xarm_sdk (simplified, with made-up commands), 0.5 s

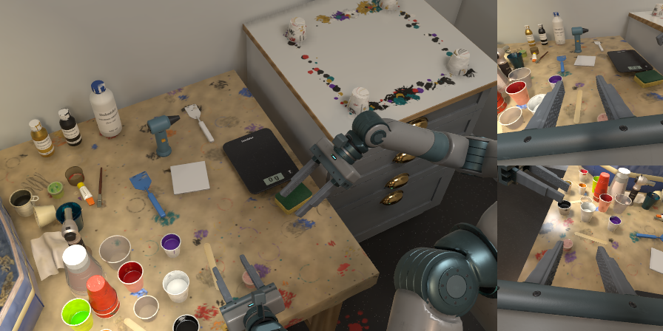R 488 266 221, -5 81 -59, 100 5 -1, 60. L 409 477 193, 94 -7 -33, -4 -99 10, 58. Camera -186 712 1391, 56 -27 -79, -45 -89 -1
right.set_servo_cartesian([488.0, 266.4, 221.1, -179.1, -54.0, 92.2])
right.set_gripper_position(398)
left.set_servo_cartesian([409.2, 476.5, 193.0, 163.6, -70.2, 13.4])
left.set_gripper_position(385)

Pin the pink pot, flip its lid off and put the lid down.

right.set_servo_cartesian([445.4, 349.4, 145.4, -179.9, -45.2, 90.3])
left.set_servo_cartesian([369.4, 416.8, 103.1, 179.6, -73.4, 0.5])
